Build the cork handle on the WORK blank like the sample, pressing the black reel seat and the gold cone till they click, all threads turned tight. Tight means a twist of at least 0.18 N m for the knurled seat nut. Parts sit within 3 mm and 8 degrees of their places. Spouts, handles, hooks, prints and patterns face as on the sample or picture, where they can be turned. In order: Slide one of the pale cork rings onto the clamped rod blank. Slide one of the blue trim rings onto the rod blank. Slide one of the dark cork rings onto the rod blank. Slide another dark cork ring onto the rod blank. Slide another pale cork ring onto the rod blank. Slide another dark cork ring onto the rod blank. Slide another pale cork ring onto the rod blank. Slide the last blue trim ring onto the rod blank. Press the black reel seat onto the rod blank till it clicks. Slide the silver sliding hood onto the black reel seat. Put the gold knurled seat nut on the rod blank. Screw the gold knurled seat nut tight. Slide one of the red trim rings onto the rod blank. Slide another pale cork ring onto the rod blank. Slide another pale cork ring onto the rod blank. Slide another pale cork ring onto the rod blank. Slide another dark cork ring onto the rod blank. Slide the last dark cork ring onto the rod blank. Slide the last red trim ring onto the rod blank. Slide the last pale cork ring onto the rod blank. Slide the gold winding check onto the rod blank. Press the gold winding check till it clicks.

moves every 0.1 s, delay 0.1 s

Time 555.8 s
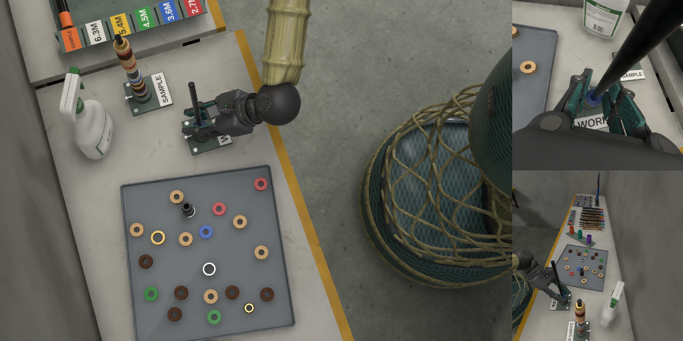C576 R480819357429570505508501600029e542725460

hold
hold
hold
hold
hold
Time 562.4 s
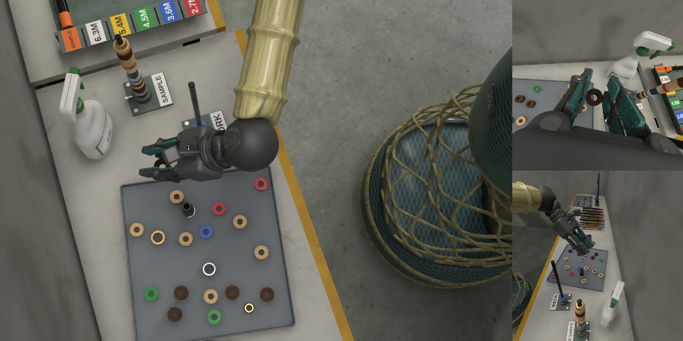C576 R467768325429571505508501600028e540704433

R515467538e519485540
R516471540
R516475542
R517482541
R516490538
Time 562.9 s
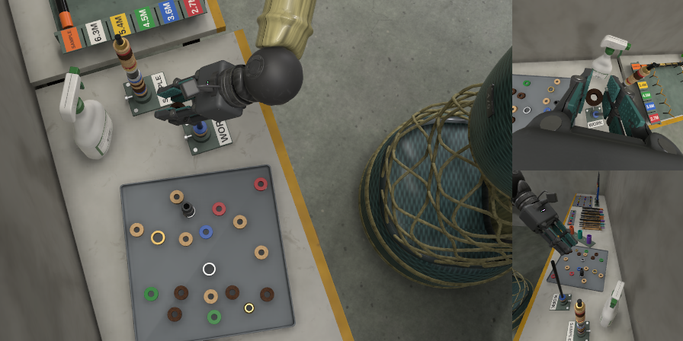C576 R476752346429570505508501600028e550695455

R511499529
R506504518
R503504508
hold
hold
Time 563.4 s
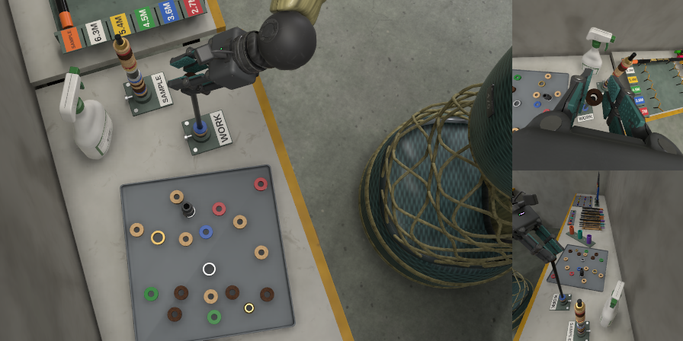C576 R480752357429571505508501600028e557695468

hold
R500503500
R500506500
R500508500
R500509499
R500513499
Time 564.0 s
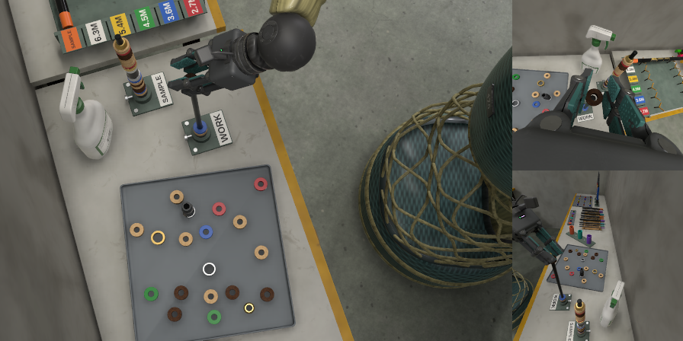C576 R480754358430571505508501600028e556695468

R499520500
R499529500e492516500
R499537500e490521500
R499543500
R499545500
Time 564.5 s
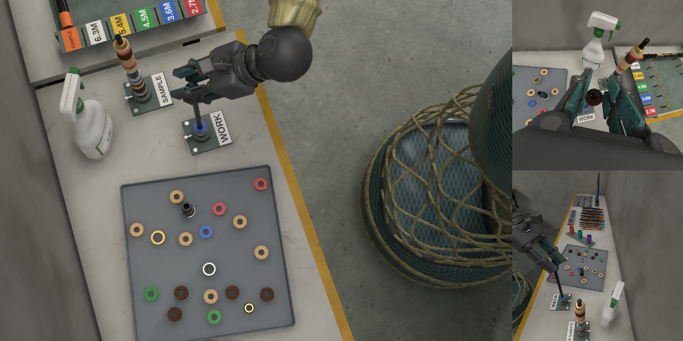C576 R480766357430571505508501600028e553702468

R499546500
R499547500
R499546500
R499546500
R500546500
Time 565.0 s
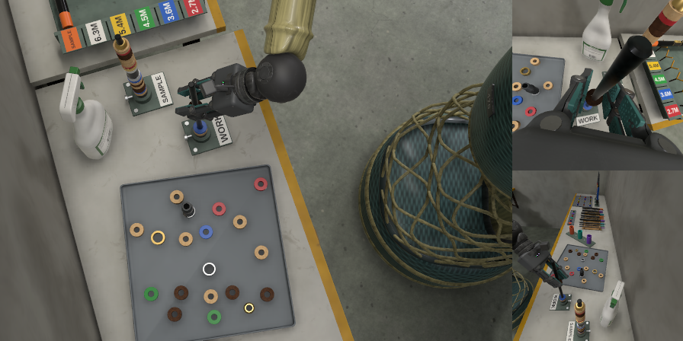C576 R479789357429571505508501600028e548713466

R500546500
R500543500
R500539500
R499529500e495521499
R499520500
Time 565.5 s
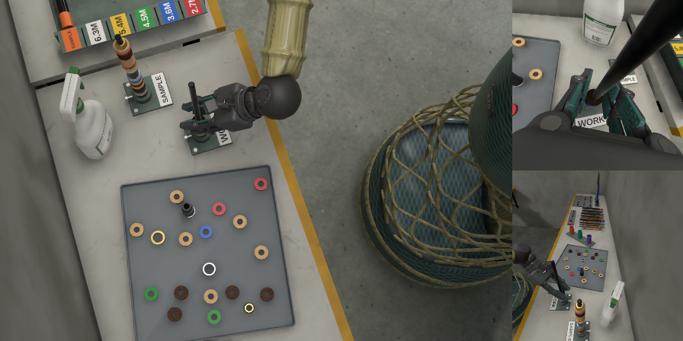C576 R479812357429571505508501600028e543725463

R499513500
R499510500
R498509500
R498511500
hold
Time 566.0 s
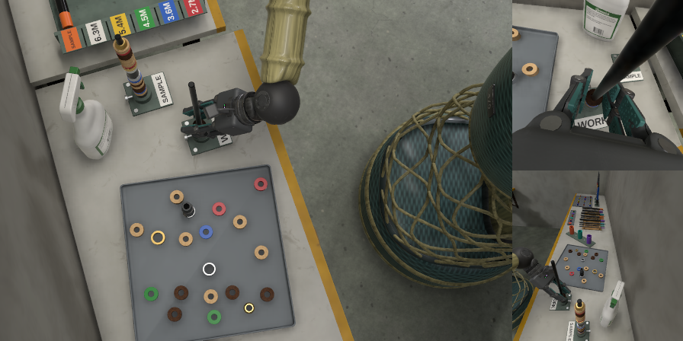C576 R479817357429571505508501600028e542729463

hold
R499506500
R501501500500500500516
R501500500
hold
hold
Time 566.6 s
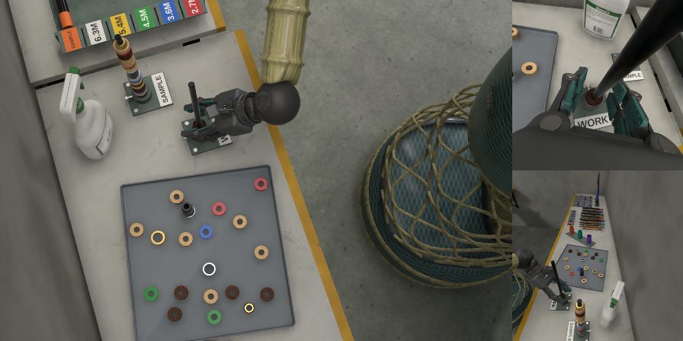C576 R479817357429571505508500600044e542729463

hold
hold
R508498499
R517496498
R527494497
R533494495
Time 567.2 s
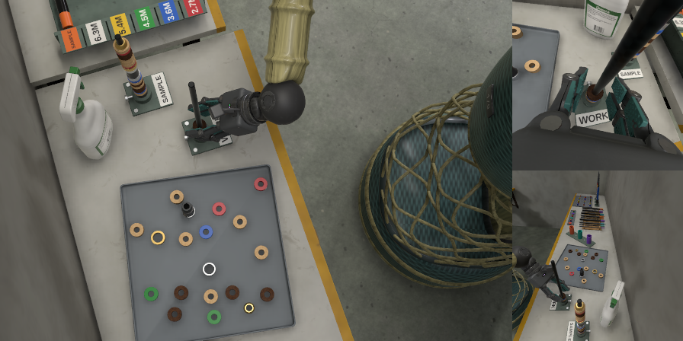C576 R483816357429571505508501600044e543729463

R530495487
R524496476500500500500
R516498462500499500500
R510499451
R505499447500499500500
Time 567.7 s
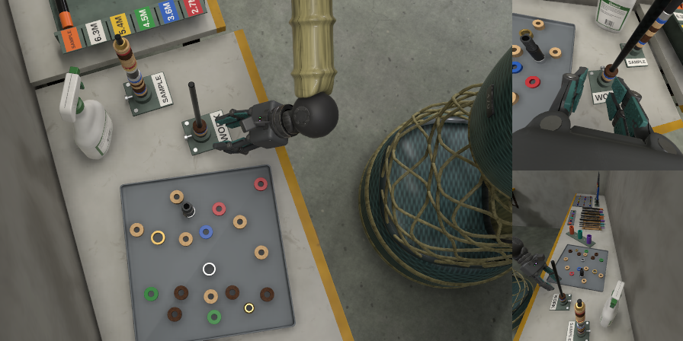C576 R497814347429570504507501600044e540727456

R503500446500498500500
R501500446500498500500
R501501446500498500500
R500501445500498500500
R500501445500498500500
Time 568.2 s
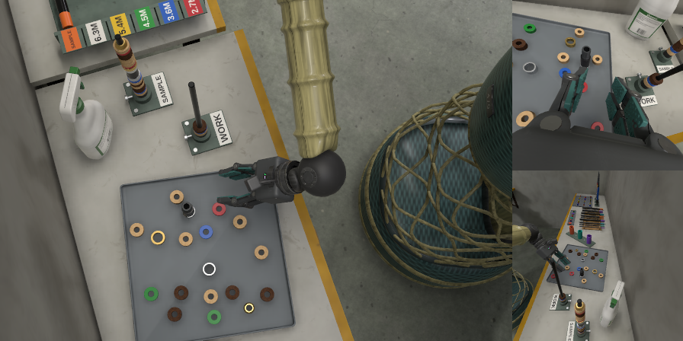C576 R499814318429571503505501600044e532729428

R500503446500498500500
R500504446499497500500
R499505446
R499507448499498500500
R498511452
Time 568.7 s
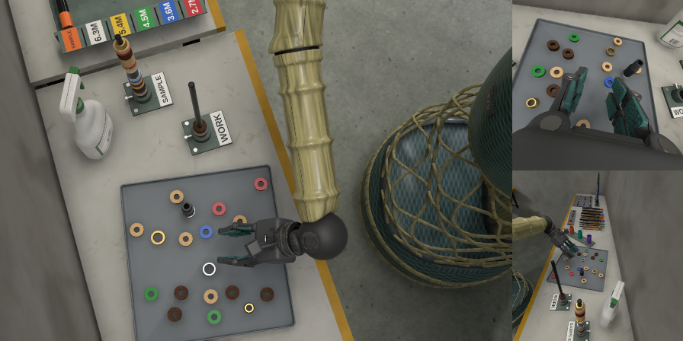C576 R499816288430571500502501600044e530734401

R497514459500498501500
R496516473
R496514486
R498508495
hold
